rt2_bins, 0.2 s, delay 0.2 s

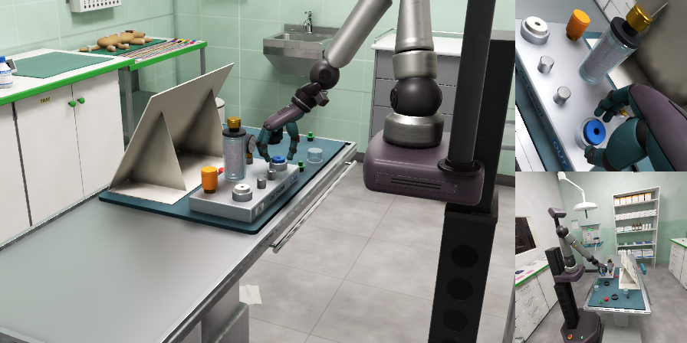R 385 51 88, 0 2 -100, 88 47 1, 43, tips 15 18 124, 24 76 126, 6 76 125, -10 40 59, -21 39 53. Base. Camera -77 1448 635, 32 -87 -37, -94 -35 0

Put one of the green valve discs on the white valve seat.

0 128 126 136 128 128 128 139 128 128 128 128 127 128 128 128 128 128 128 129 129 128 129 128 128 128
